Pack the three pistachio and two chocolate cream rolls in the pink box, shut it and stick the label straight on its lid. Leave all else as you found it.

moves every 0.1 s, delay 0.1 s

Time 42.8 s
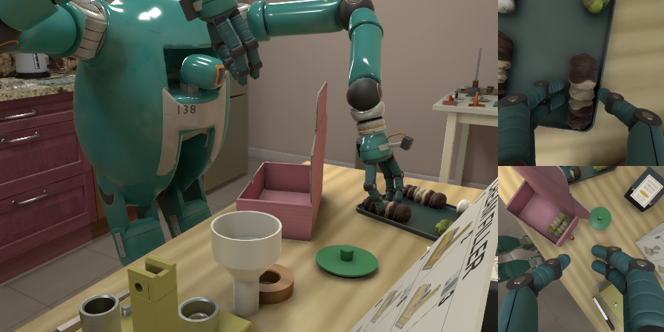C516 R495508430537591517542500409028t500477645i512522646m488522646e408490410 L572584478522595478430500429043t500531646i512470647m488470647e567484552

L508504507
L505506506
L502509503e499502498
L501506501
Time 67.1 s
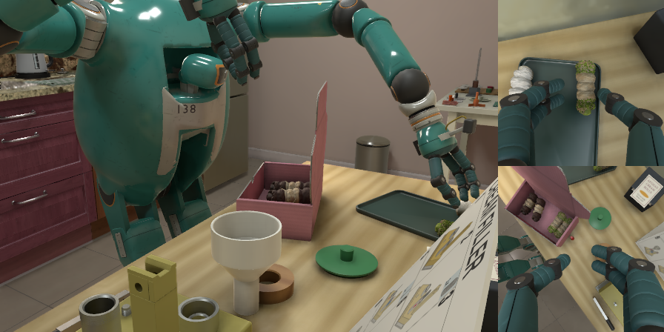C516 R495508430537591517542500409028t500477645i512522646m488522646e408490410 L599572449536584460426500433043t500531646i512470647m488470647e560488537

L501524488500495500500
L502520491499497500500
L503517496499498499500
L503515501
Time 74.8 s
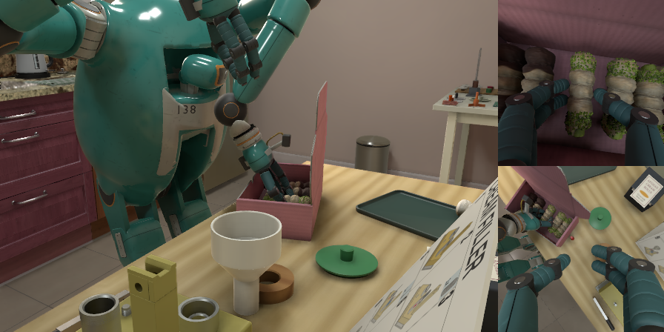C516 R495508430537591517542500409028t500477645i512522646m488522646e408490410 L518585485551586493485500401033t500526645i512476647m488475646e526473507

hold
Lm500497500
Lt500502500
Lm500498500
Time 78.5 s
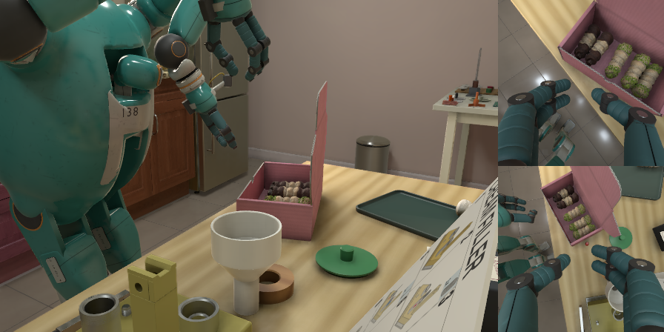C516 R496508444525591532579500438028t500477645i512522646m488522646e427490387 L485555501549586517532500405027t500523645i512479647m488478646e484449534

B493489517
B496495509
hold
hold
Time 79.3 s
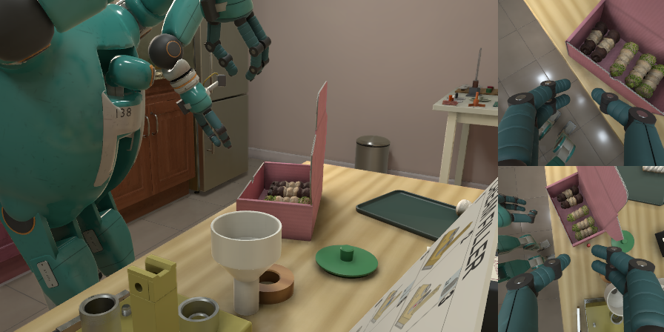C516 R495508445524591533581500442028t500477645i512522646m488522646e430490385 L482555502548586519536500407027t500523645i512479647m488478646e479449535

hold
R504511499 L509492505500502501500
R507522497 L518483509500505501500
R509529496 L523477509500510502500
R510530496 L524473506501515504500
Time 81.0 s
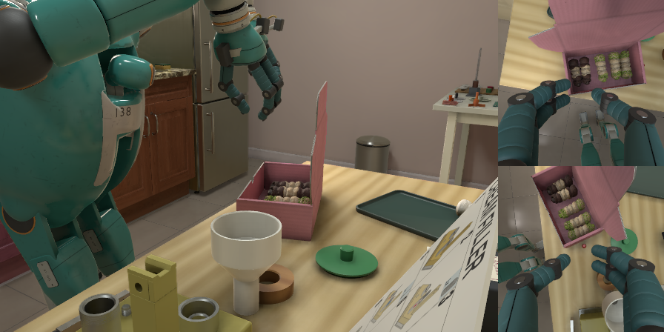C516 R501525443524591533581500442028t500477645i512522646m488522646e429498385 L510525511535592483454501411027t500523645i512479647m488478646e480441590

L511493511500519501500
L510495513500519501500
L510497514499518500500
L509499514499519500500
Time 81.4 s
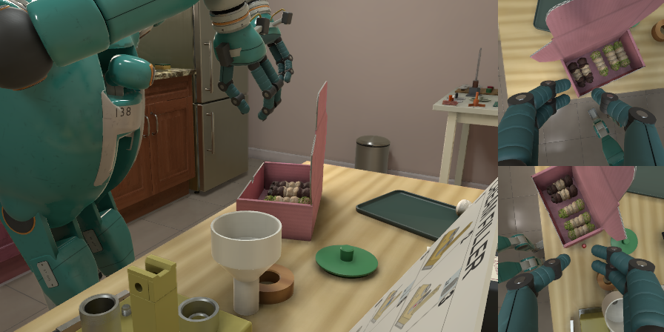C516 R501525443524591533581500442028t500477645i512522646m488522646e429498385 L515521516526593473431499428027t500523645i512479647m488478646e479446601

L508501514500519500500e497510517
L507503515500519499500
L507505516500518499500
L506506518499518499500
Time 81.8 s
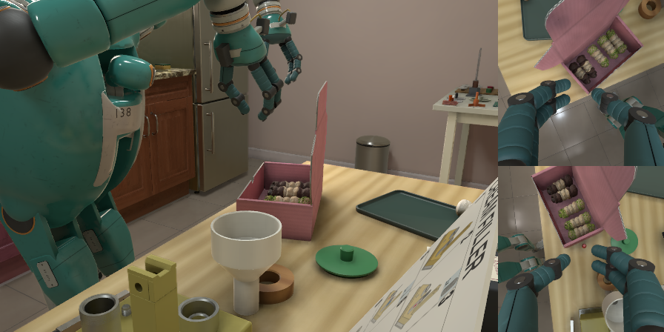C516 R501525443523591533581500442028t500477645i512522646m488522646e429498385 L518522522518592466413498450027t500523645i512479647m488478646e478451609

L506508518499519498500
L505508517500518498500
L504506513500514499500
L504504509500510500500
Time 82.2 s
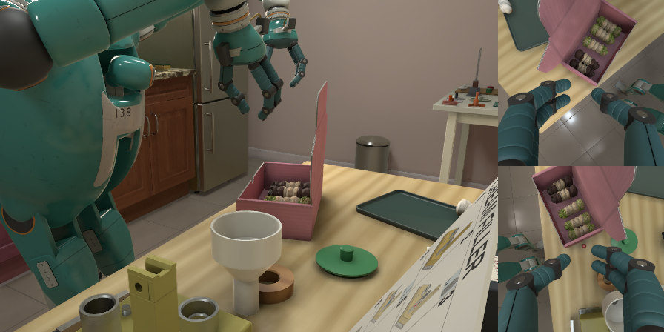C516 R501525443524591533581500442028t500477645i512522646m488522646e429498385 L520525529509592461403500476027t500523645i512479647m488478646e477458616

L502502504500506500500
L500501501
hold
hold
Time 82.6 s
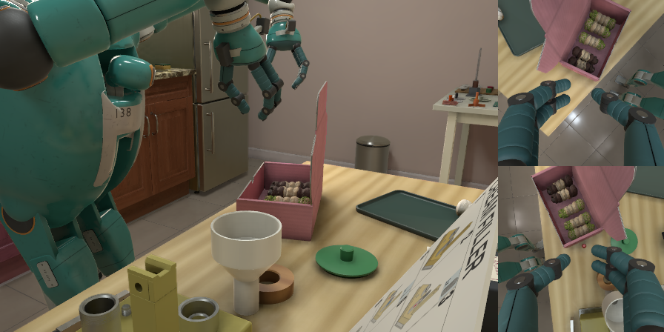C516 R501525443524591533581500442028t500477645i512522646m488522646e429498385 L521526532506591460401500486027t500523645i512479647m488478646e477460617

hold
Le501505502
L500500500e503513504
Le504519506
Le504519505
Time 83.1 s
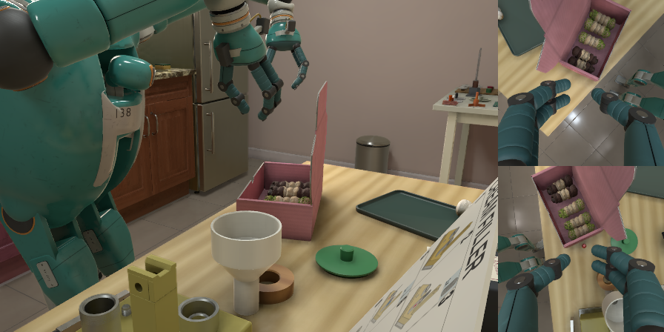C516 R501525443524591533581500442028t500477645i512522646m488522646e429498385 L521526532506591460401500486027t500523645i512479647m488478646e477462618

Le504519504
L500500500e505521503
Le505521502
Le505521501
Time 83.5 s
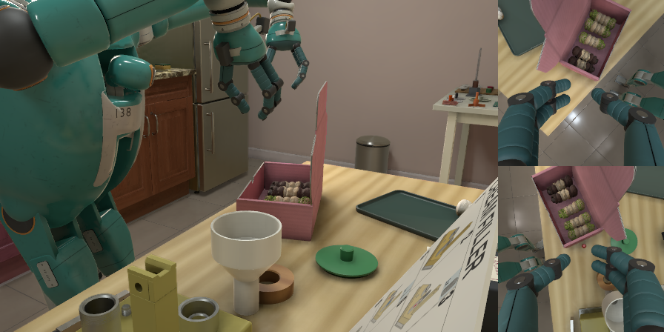C516 R501525443524591533581500442028t500477645i512522646m488522646e429498385 L521526532506591460401500486027t500523645i512479647m488478646e479471620

Le505522500
Le505524500
Le505524499
Le505525497
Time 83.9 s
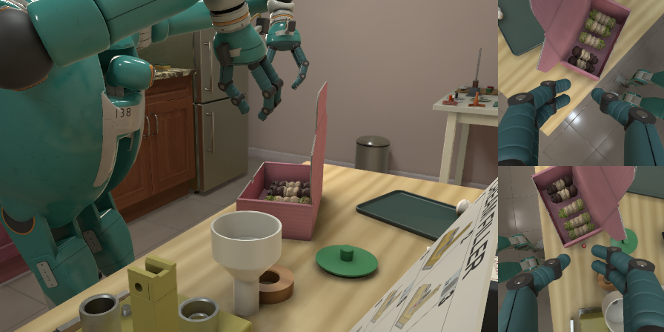C516 R501525443524591533581500442028t500477645i512522646m488522646e429498385 L521526532506591460401500486027t500523645i512479647m488478646e481481620

Le505526496
Le505527494
L500502500501500500500e506528492
Le505528490
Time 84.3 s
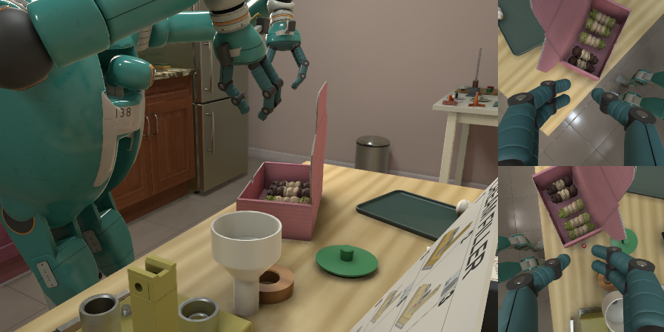C516 R501525443524591533581500442028t500477645i512522646m488522646e429498385 L521526532506591459401500486027t500523645i512479647m488478646e483493619

Le505530489
Le504527488
hold
hold
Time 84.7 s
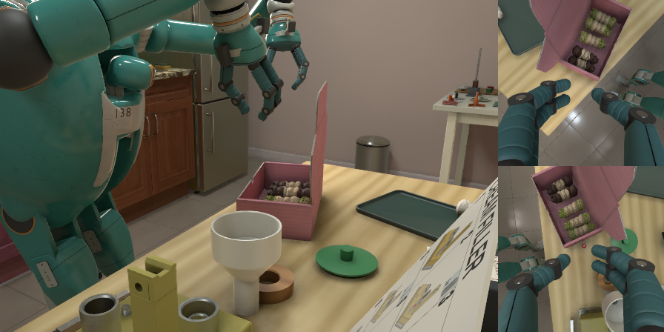C516 R501525443524591533581500442028t500477645i512522646m488522646e429498385 L521526532506591460401500485027t500523645i512479647m488478646e485505614

hold
hold
hold
R510502498500495500500 L510502497500505500500
R522504495500490500500 L521504493500510500500
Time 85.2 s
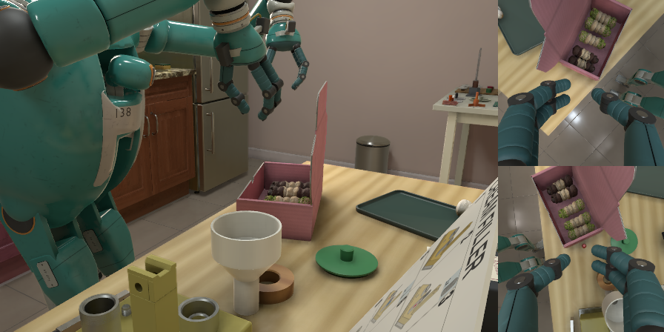C516 R501525443524591533581500442028t500477645i512522646m488522646e429498385 L521526532506591460401500485027t500523645i512479647m488478646e486506614

R532506492500487500500 L531506490500513501500
R536507490500485500500 L536506489500515500500
R537508491499485500500 L537507488500516500500
R535510493499485500500 L535509488500515500500
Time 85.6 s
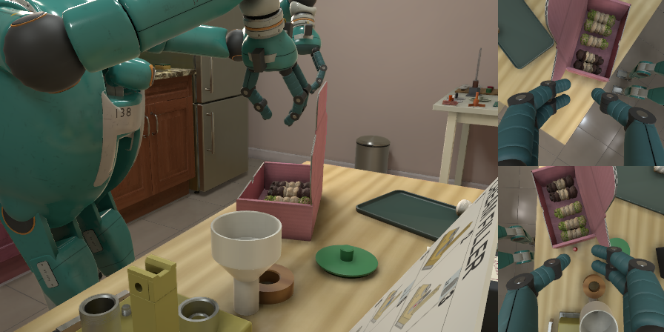C516 R513527440517591538591501458028t500477645i512522646m488522646e438500391 L533528528498591459400499504027t500523645i512479647m488478646e491505604

R528516498500488499500 L526516488500512499500
R520522503500492499500 L517523487500508499500
R512525507 L507525487500504499500
R506524509499499499500 L500524488
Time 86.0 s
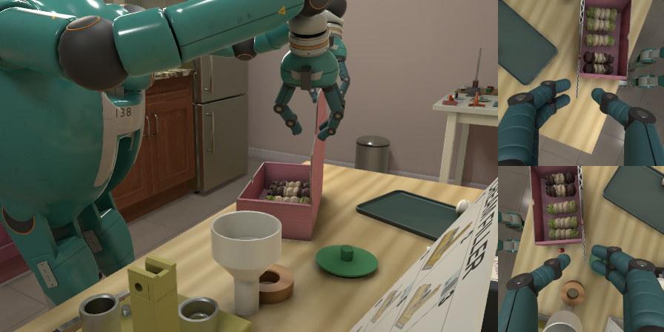C516 R526534439509591540597501476028t500477645i512522646m488522646e449501401 L545535522490591460403499523027t500523645i512479647m488478646e496505590

R502521509 L498522491
R501517508 L498518493
R501509504 L499509496
R500503501
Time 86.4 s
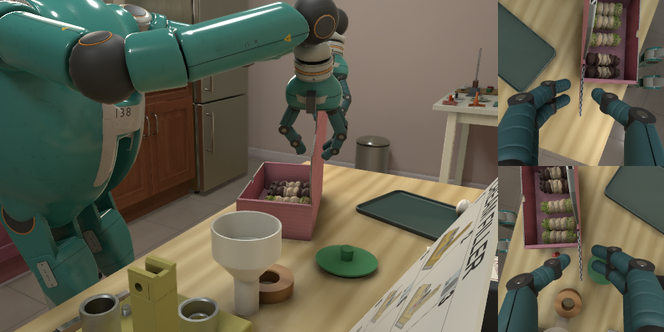C516 R527544443510591539597500477028t500477645i512522646m488522646e450506403 L545544518490591460403500524027t500523645i512479647m488478647e495509588

hold
Rt500504500i500496500m500496500 Lt500497500i500504500m500504500
Rt500505500i500495500m500495500 Lt500496500i500505500m500505500
Rt500505500 Lt500496500i500505500m500505500
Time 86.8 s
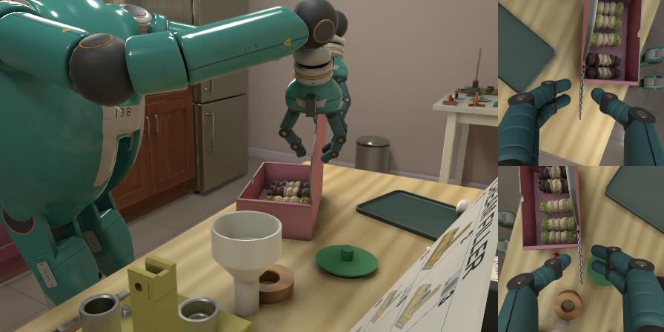C516 R527544443510591539597500476025t500479645i512520647m488520647e450506403 L545545517490591460403500524025t500521645i512480647m488479647e495509588

Rt500505500i500495500m500495500 Lt500496500i500505500m500505500
Rt500505500i500495500m500495500 Lt500496500i500505500m500505500
Rt500505500i500495500m500495500 Lt500496500i500505500m500505500
Rt500505500i500495500m500495500 Lt500496500i500505500m500505500
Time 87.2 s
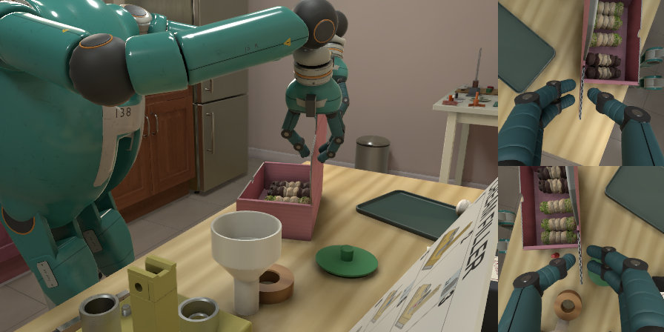C516 R527544443510591539597500476011t500486645i512514647m488514647e450506403 L545545517490591460403500524012t500516645i512487647m488486647e495509588

Rt500505500i500495500m500495500 Lt500496500i500505500m500505500
Rt500505500i500495500m500495500 Lt500496500i500505500m500505500
Rt500505500i500495500m500495500 Lt500496500i500505500m500505500
Rt500505500i500495500m500495500 Lt500496500i500505500m500505500
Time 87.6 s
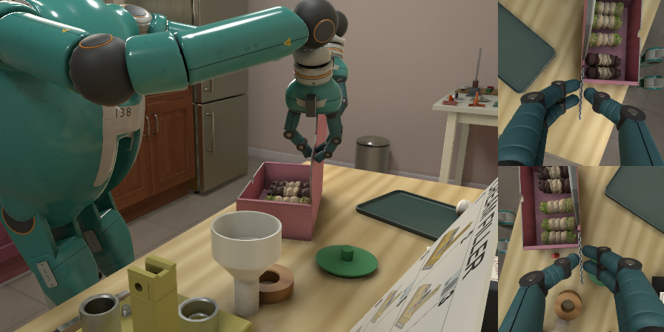C516 R527544443510591539597500476002t500490646i512509647m488509647e450506403 L545545517490591460403500524004t500512645i512491647m488491647e495509588

Rt500503499i500498499m500498499 Lt500496501i500501500m500505500
Rt500508496i500495497m500495497 Lt500498499i500503499m500502499
Rt500513493i500491495m500491495 Lt500493497i500507497m500506497
Rt500514492i500490495m500490495 Lt500489494i500511495m500509495
R500500500t500513493i500489495m500489495 Lt500487493i500511494m500510494
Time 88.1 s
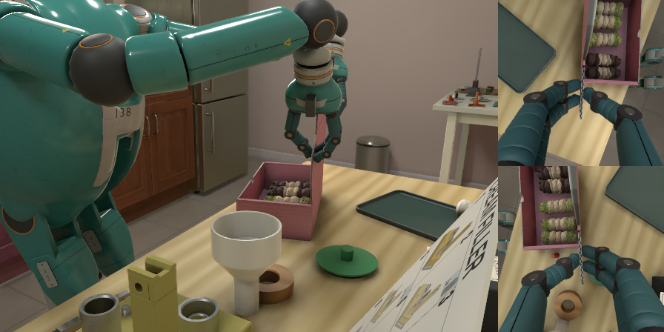C516 R527544443510591539597500476000t500492645i512508646m488508646e450506403 L545545517490591460403500524000t500510645i512493647m488493647e495509588

Lt500487493i500512494m500511495
Li500511495
Ri500490496 Lt500487494
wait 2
R498500501500505500500 L498500500500495500500e498505503
R497500502500511500500 L496500501500489500500e497508508
R495500503501515500500 L494500501500485500500
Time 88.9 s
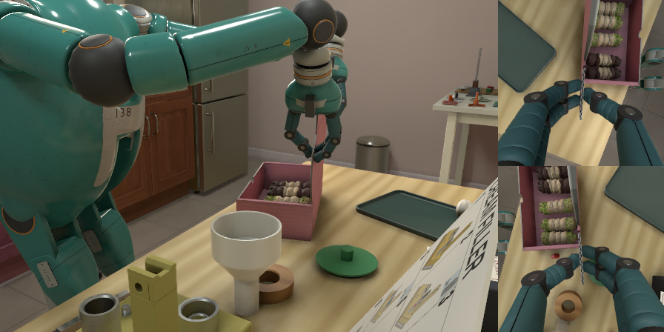C516 R527544443511591539596500474000t500493645i512507646m488508646e450507402 L544545517491591460402500521000t500509645i512494646m488494646e495510588

R495500503501517500500e489501489 L494500501500483500500
R495500504501518501500 L494500500500482501500
R495500505500518501500 L494500499500482501500
R495500505500518500500 L493500499499482500500
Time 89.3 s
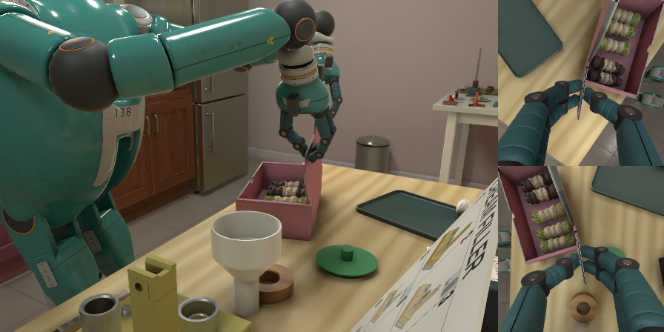C516 R525544444520591536587500450000t500493645i512507646m488509646e445507398 L542545518501592460400500496000t500509645i512495646m488493647e493513594

R495500505501518500500 L493500498499482500500
R496500506501517500500m500486494 L493500497500482501500i500509496m500514494
R496500507501517500500 L494500496499482501500
R496500507501518500500 L494500495499482501500
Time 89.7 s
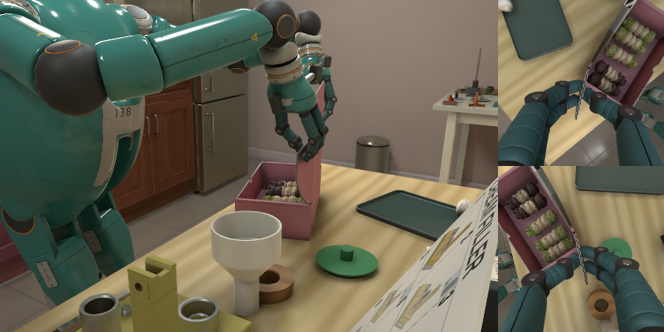C516 R523544446529591528568501427000t500493645i512506646m488509647e441508395 L540545518513592462406499465000t500508645i512495646m488492647e491515599

R497500508502518501500 L494500494499482501500
R497500508502518501500 L494500494499483501500
R498500508502518500500 L494500494498483501500
R498500508502517500500 L494500493498482501500
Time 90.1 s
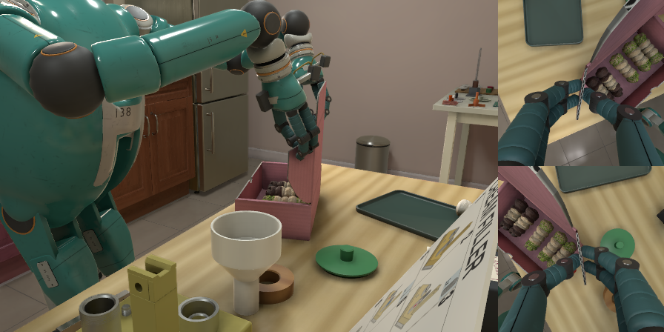C516 R522544447535591521548502412000t500493645i512507646m488509646e441509395 L538545517521591466417498444000t500508645i512494647m488492647e490515599

R498500508502517501500 L495500493498482502500
R499500508502518501500e505499504 L495500493498482502500e502507491
R500500508503518500500 L496501493498483502500
R500500508504517500500 L496501493497483502500
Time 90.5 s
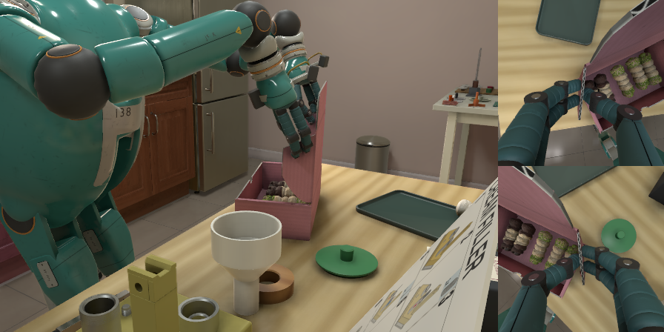C516 R521544450539591514522505403000t500493645i512507646m488508646e442509396 L536545515528591470436495423000t500508645i512494647m488493647e491517597

R500500508504517501500 L496501493497482502500
R500500508504517501500t500512494i500489495m500488495 L497501493496483503500
R500501507505517500500 L497501493495484503500
R499502507505515498500 L495502494495485501500
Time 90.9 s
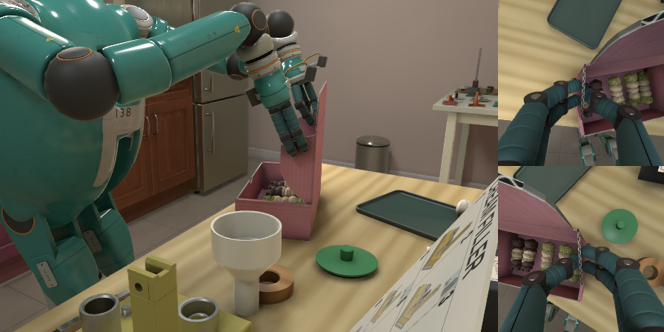C516 R521544452541591508496511401000t500493645i512508646m488508646e444510398 L534545513533591474459489410000t500509645i512493647m488494646e491519593

R495504507504512496500 L493504495495487499500
R488508507503506492500 L487508498494493494500
R481513506502500488500 L481513502493500490500i500511495m500511495
R477517506502496485500 L477517505492504488500
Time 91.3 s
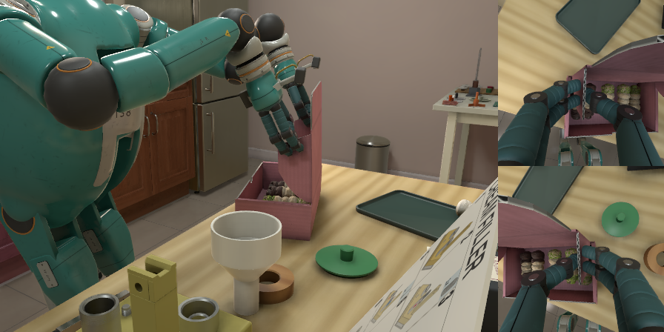C516 R518545455548587506479518404000t500492645i512508646m488508646e442514397 L531546512540588474476482405000t500509645i512493647m488494646e489523594

R477520506502494485500 L477521505492505487500
R479523506502493485500e461534490 L479524505492507487500
R481525506502492486500i500491497m500489496e457540495 L481526505492508488500
R484524505501491488500e457536498 L484525504493509489500i500509497
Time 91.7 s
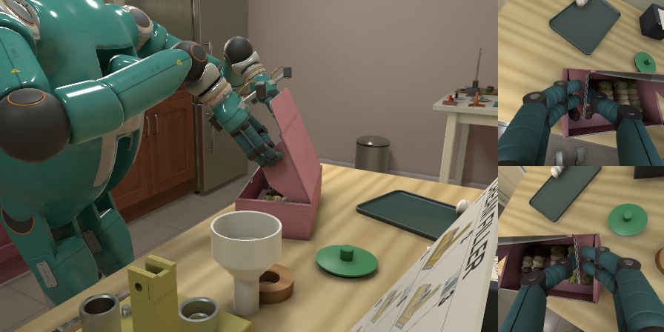C516 R509552457567573511490524403000t500492645i512507645m488508646e427525391 L522552515555573460466476409000t500509645i512494645m488493647e478533608

R486522504500491489500e459531500 L486524503495510490500e468518524
R489520503500491491500e464525502 L489522502497510493500
R492517503500492494500e472516500 L491519501498508495500
R496510503500494497500 L495511499499505497500i500508499
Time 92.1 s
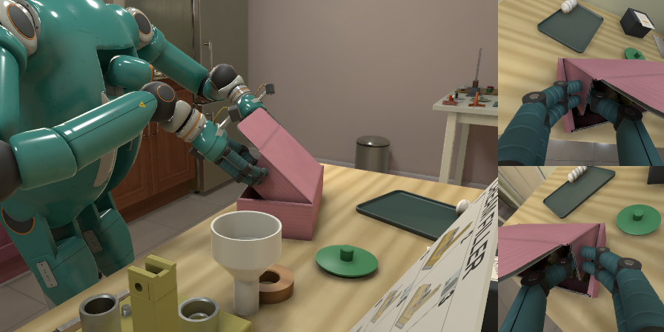C516 R503560457577560520505525403000t500491646i512507644m488508647e409539390 L516561517560560447452475416000t500510646i512494645m488493647e465540619

Rt500515492i500492498m500488494 L497507498
hold
hold
Lt500492496i500504499m500506497
Lt500499500i500501500m500500501
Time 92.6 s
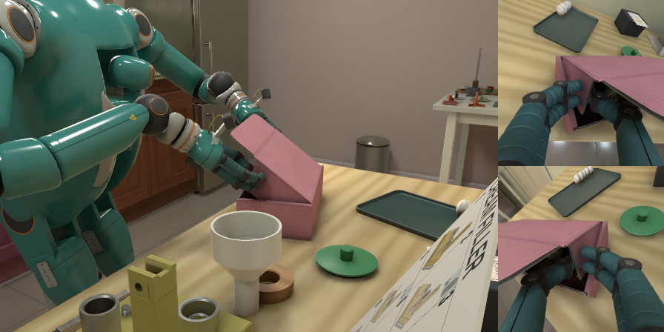C516 R502562457579557523510525404000t500491646i512507645m488508647e405540390 L515562517561557445448476418000t500510646i512494645m488493647e462541621

Lt500502500i500499500m500498500
Ri500493499 Lt500503500i500497500m500497500
Lt500504499i500496500m500496499
Lt500507500i500491501m500491500
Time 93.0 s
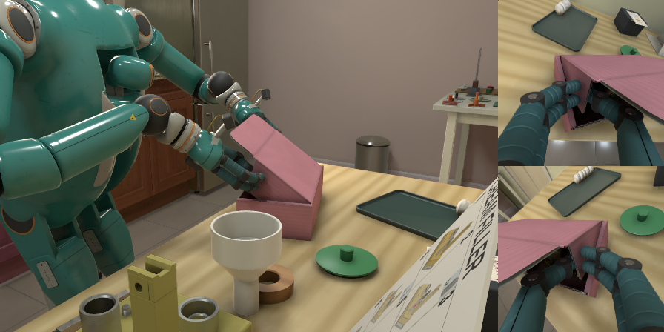C516 R501562457579557523510525404000t500491646i512507645m488508647e405540390 L515563517560557444448475418003t500512646i512492645m488491647e462541621

Lt500509500i500486502m500489500
Lt500507500i500485502m500490500
Li500488501m500493500
Ri500495500 Li500498500m500495499
